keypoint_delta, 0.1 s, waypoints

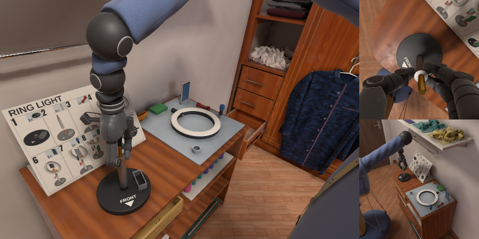R -148 457 450, 1 100 1, 5 -1 100, 14, tips 0 -18 176, 15 17 177, -15 19 178. Base. Camera 617, 4 56 83, 100 -7 0

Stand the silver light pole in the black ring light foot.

R498500501487500515510500480t500513495i500490496m500487495 B500500500
